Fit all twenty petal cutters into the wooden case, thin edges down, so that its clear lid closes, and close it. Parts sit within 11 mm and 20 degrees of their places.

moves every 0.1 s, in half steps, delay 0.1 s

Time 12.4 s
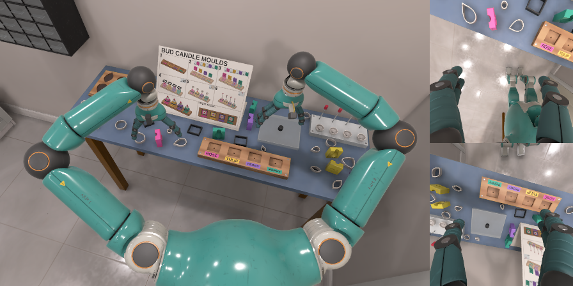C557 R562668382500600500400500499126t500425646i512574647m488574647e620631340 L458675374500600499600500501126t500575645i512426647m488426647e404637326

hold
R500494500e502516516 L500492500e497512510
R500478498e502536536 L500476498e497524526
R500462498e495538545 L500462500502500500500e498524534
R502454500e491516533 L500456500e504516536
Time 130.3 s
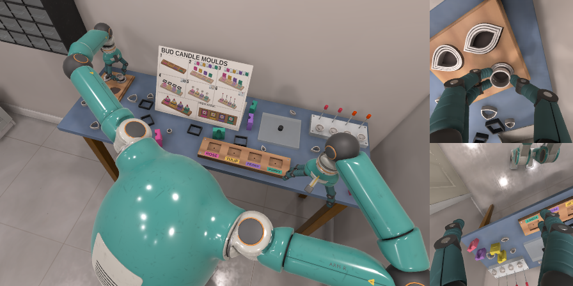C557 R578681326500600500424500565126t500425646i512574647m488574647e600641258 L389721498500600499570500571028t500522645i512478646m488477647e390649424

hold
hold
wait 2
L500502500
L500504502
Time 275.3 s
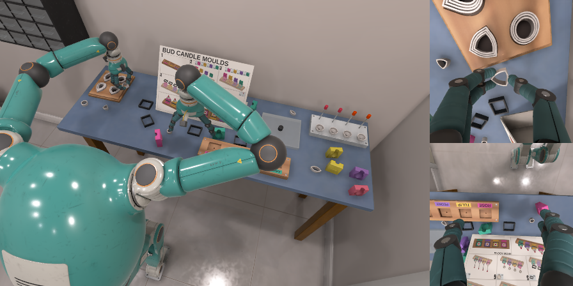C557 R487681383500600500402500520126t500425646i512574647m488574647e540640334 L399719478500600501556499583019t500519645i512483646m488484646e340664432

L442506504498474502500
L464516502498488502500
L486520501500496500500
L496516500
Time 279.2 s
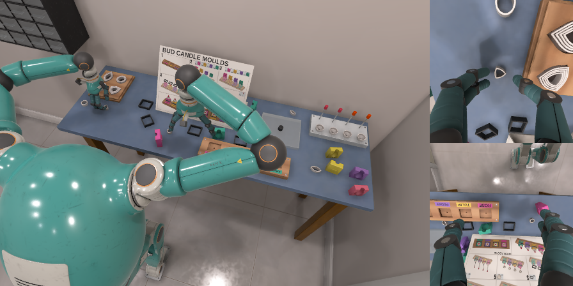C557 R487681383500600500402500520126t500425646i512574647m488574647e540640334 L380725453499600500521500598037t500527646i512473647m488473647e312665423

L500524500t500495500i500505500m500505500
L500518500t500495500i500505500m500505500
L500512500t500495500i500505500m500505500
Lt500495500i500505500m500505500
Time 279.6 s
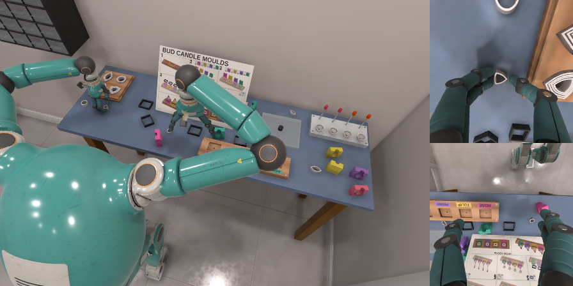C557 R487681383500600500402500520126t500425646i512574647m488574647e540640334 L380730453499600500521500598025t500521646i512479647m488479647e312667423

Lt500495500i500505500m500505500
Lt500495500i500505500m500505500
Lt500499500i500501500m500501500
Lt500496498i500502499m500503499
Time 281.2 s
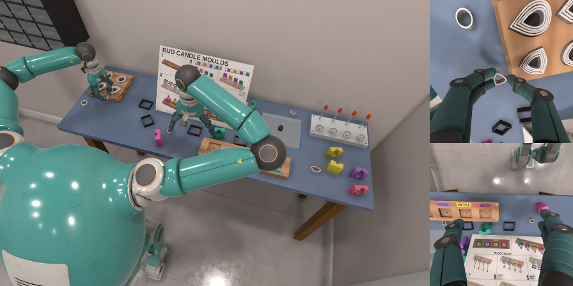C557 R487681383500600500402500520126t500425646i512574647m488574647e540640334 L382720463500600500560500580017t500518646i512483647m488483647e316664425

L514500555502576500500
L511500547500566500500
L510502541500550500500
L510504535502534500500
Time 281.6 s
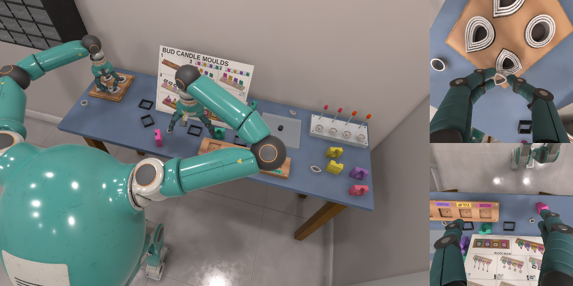C557 R487681383500600500402500520126t500425646i512574647m488574647e540640334 L385720474500600499592500539017t500518646i512483647m488483647e325665428

L506510523502520500500
L503514510
L500514504
hold
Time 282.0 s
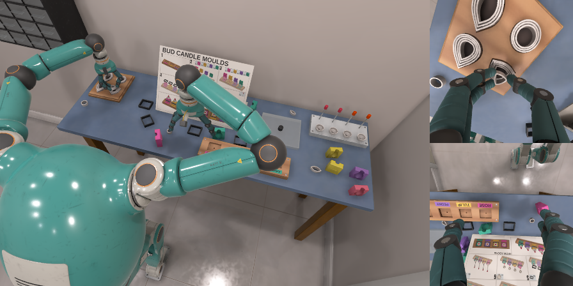C557 R487681383500600500402500520126t500425646i512574647m488574647e540640334 L386722478500600500596500527017t500518646i512483647m488483647e329666430

L500502502
hold
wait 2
L500502500
L500504502
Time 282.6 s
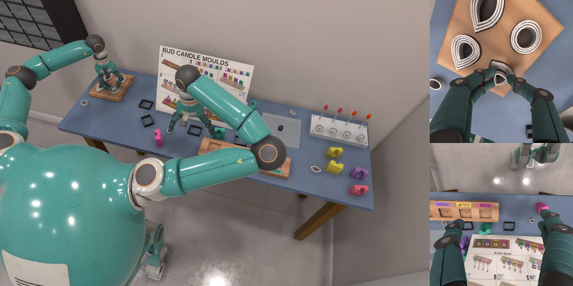C557 R487681383500600500402500520126t500425646i512574647m488574647e540640334 L386723479500600500596500527017t500518646i512483647m488483647e329667430

L500506502
L500504502500498500500
L500502502
L500502500
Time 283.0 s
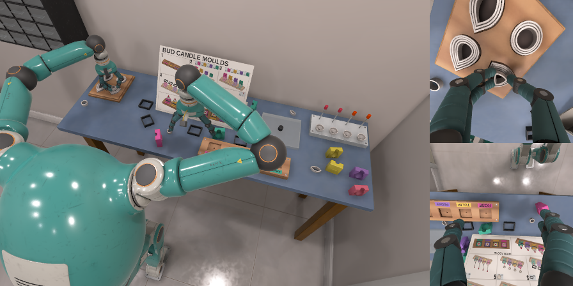C557 R487681383500600500402500520126t500425646i512574647m488574647e540640334 L386724479500600500596500528017t500518646i512483647m488483647e330667430

hold
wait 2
Lt500498499i500502499m500502499
L500502500t500499500i500501500m500501500
Lt500502500i500498500m500498500
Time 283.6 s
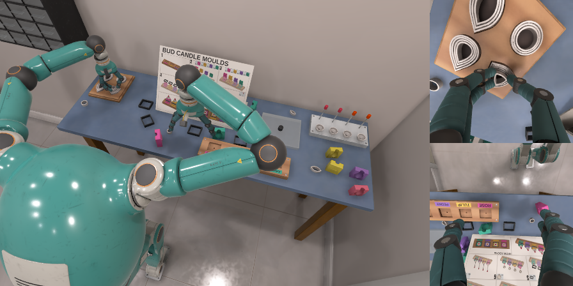C557 R487681383500600500402500520126t500425646i512574647m488574647e540640334 L386724479500600500596500528018t500518646i512483647m488483647e330667430

L500498500t500503500i500497500m500497500
L500496500t500504500i500495500m500495500
L500490500t500505500i500495500m500495500
L500474500t500503500
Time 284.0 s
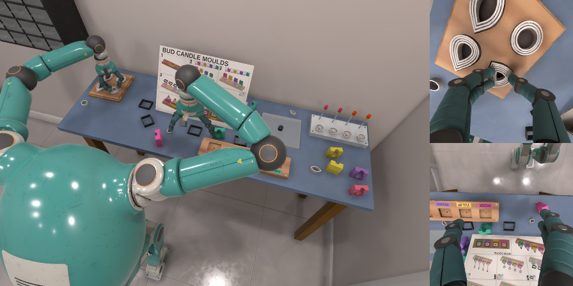C557 R487681383500600500402500520126t500425646i512574647m488574647e540640334 L386724479500600500596500528023t500521646i512481647m488480647e330667430

L504452498t500501499m500499499
L517426490i500500499
L532410479
L556414460
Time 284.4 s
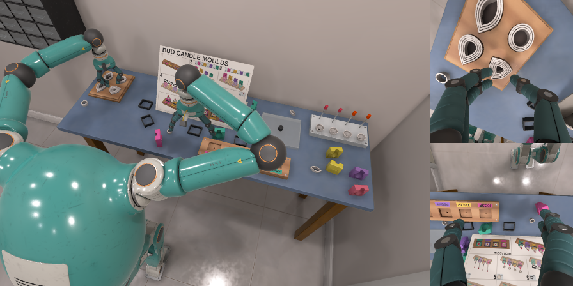C557 R487681383500600500402500520126t500425646i512574647m488574647e540640334 L387714478501600500596499528029t500523646i512477647m488477647e331663430

L577432446e543462504
L596456436e555472504
L605476431e567482505
L605490429
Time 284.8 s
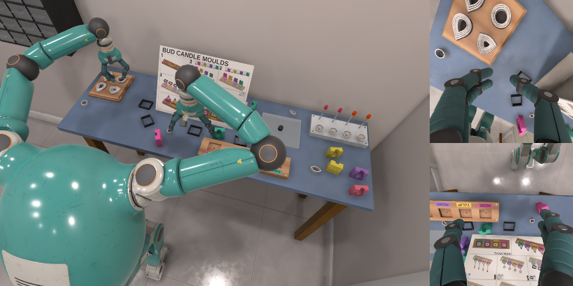C557 R487681383500600500402500520126t500425646i512574647m488574647e540640334 L403699468501600501596499528029t500523645i512478646m488477647e339655431

L596498436
L583502445
L570506454
L547512469
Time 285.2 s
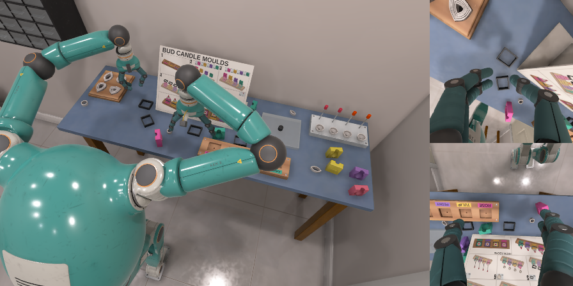C557 R487681383500600500402500520126t500425646i512574647m488574647e540640334 L424698454500600500596500528029t500523645i512478646m488477647e354653431

L528518481
L513514491
hold
hold
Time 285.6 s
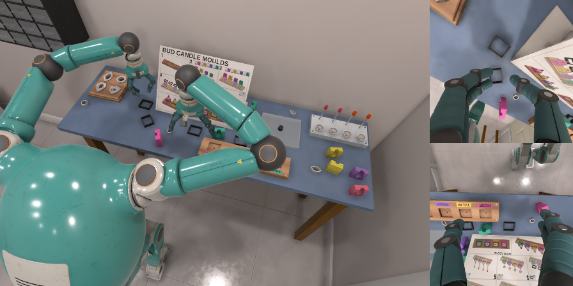C557 R487681383500600500402500520126t500425646i512574647m488574647e540640334 L431701449500600500596500528029t500523645i512478646m488477647e360655431

L500500500
B500498499
B501495497
B501492494
B502489491
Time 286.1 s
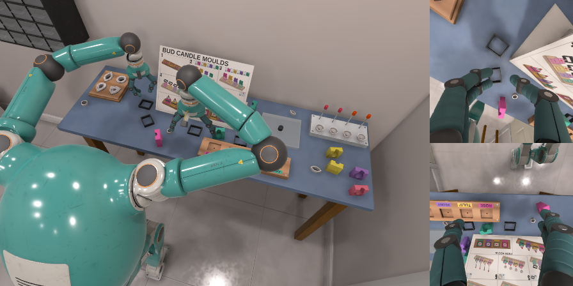C557 R488681383500600500402500520126t500425646i512574647m488574647e541640333 L433701449501600500596499528029t500523645i512478646m488477647e361655431

B502485489
B503482487
B503479484
B504476482
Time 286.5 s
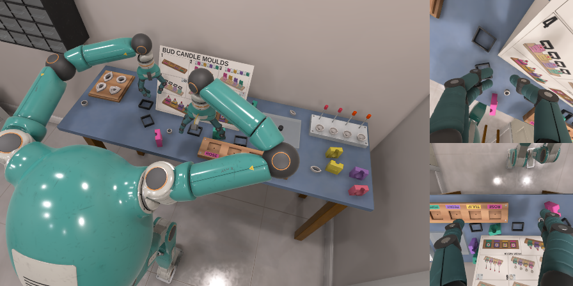C557 R497681379500600500403500524126t500425646i512574647m488574647e547640329 L444701447501600500597499524029t500523645i512478646m488477647e370655432

B504473480
B504471479
B504469477
B505467475
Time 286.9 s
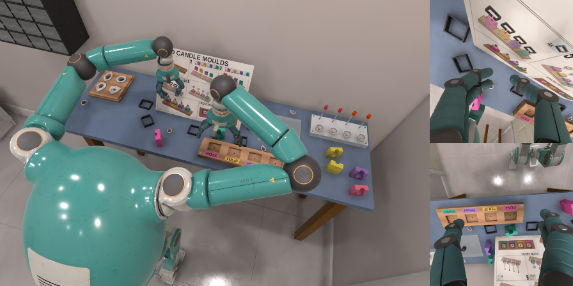C557 R513681373500600500405500530126t500425646i512574647m488574647e559640319 L464701444501600500598499518029t500523645i512478646m488477647e388655432

B505465474
B505463473
B505462472
B506461471
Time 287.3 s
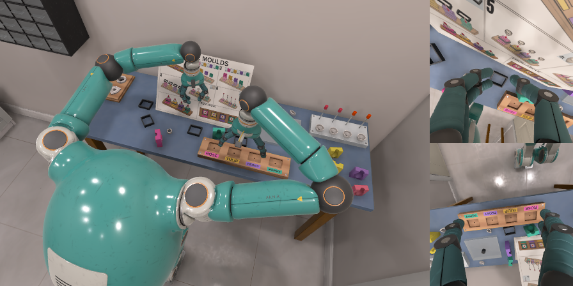C557 R532681362500600500407500537126t500425646i512574647m488574647e574640306 L489701437501600500599499511029t500523645i512478646m488477647e412655432

B506461471
B506460471
B505460471
B505460471
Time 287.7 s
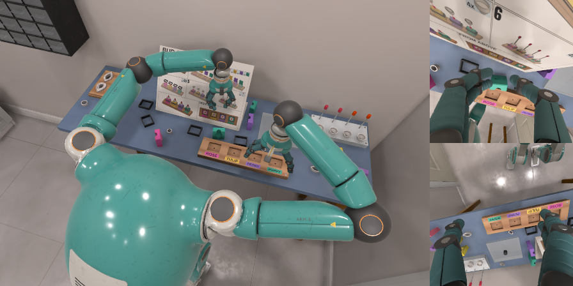C557 R553681349500600500411500545126t500425646i512574647m488574647e589640290 L517701428500600500600500502029t500523645i512478646m488477647e440655429

B505461471
B505462472
B505463472
B505465474
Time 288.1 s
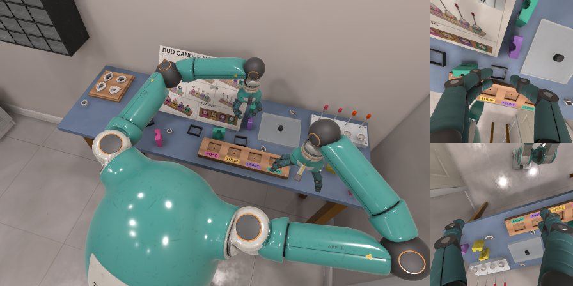C557 R572681335500600500415500553126t500425646i512574647m488574647e603640272 L543701416500600500600500493029t500523645i512478646m488477647e466655424

B505467475
B505468477
B505470478
B504473480
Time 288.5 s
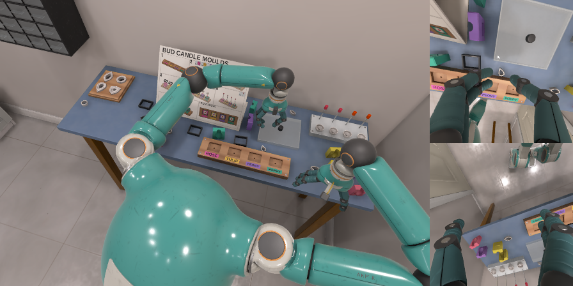C557 R587681321500600500419500559126t500425646i512574647m488574647e614640256 L564701404500600500599500486029t500523645i512478646m488477647e489655417

B503476481
B503479484
B503481486
B503484488
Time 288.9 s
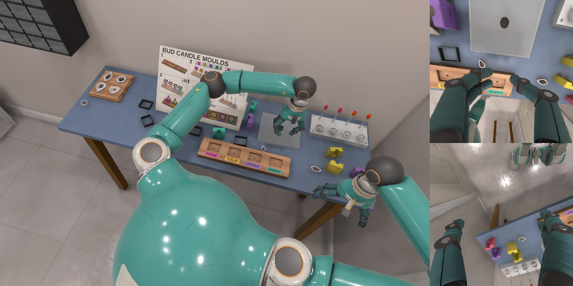C557 R597681310500600500422500563126t500425646i512574647m488574647e621640243 L579700394501600500598500481029t500523645i512478646m488477647e505655412

B502487491
B501491493
B501494496
hold
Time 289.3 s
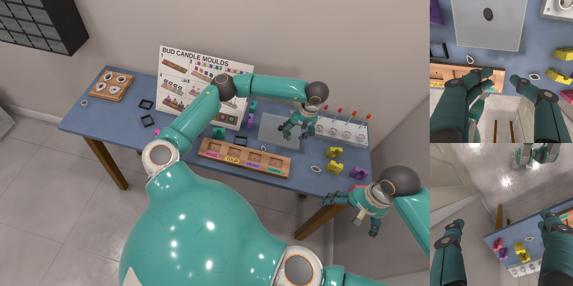C557 R603681305500600500424500565126t500425646i512574647m488574647e624640236 L586701389500600500598500478029t500523645i512478646m488477647e514655408

hold
hold
hold
hold
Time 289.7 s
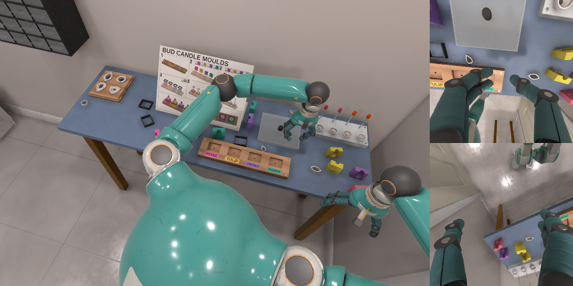C557 R603681305500600500424500565126t500425646i512574647m488574647e625640236 L586701389501600500598499478029t500523645i512478646m488477647e515655408

hold
hold
hold
L513510491500496500500t500506500i500494500m500495500
L526520481500488500500
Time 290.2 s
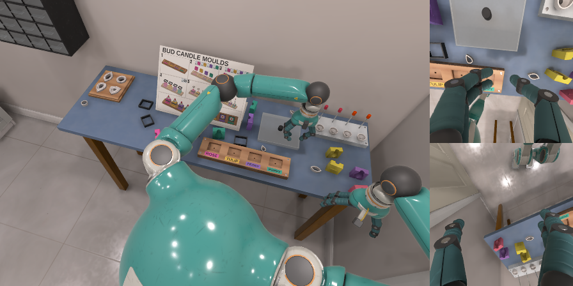C557 R603681305500600500424500565126t500425646i512574647m488574647e625640236 L586701389501600500598499478029t500523645i512478646m488477647e515655408

L537528474500466500500
L543532471500442500500
L551536466500422500500
L552538462500412500500
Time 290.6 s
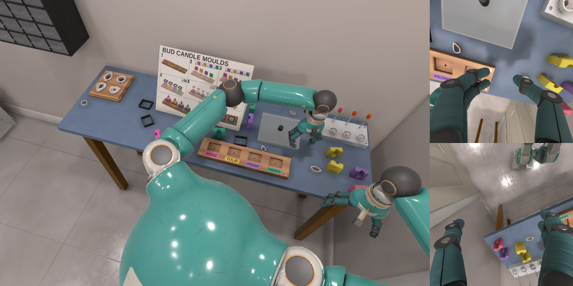C557 R603681305500600500424500565126t500425646i512574647m488574647e625640236 L593706384500600500600500503039t500529645i512472646m488473647e522657403

L552540462500410498500
L551538465500412498500
L545534469500420500500
L539530472500430500500
